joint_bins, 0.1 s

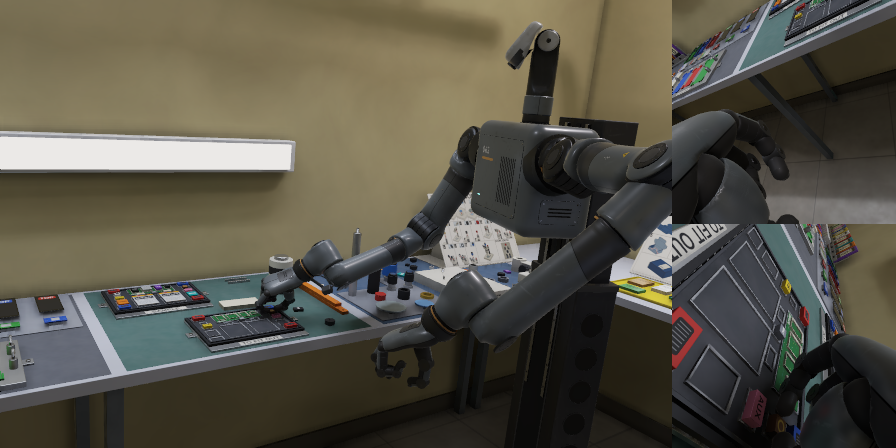R joints 14 23 -35 80 -18 -50 33, 624 -228 18, 18 -40 -90, 97 21 11, 5, tips 17 29 107, 25 57 109, 6 45 63, -14 42 56. L joints 22 98 -70 108 -42 9 115, 439 339 100, 1 0 -100, -84 55 -1, 16, tips 17 -24 108, 26 -69 109, 6 -44 75, -13 -40 66. Torso joints 701. Base. Camera 766 1242 588, -20 -96 -21, -98 19 8

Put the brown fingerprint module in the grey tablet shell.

128 128 128 128 128 128 128 28 128 128 128 128 132 128 128 127 130 128 127 130 128 128 128 128 128 128 128 43 128 128 128 128 128 128 128 128 128 128 128 128 128 128 128 128
